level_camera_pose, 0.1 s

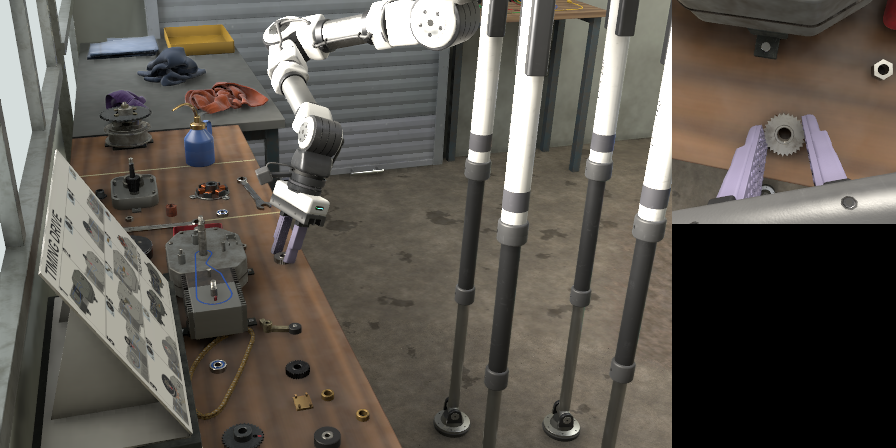R -94 673 1275, -30 93 -22, -61 -1 79, 32. Base. Camera 690, 0 43 90, 100 0 0
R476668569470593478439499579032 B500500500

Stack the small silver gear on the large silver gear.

R476665569470593478439499579000
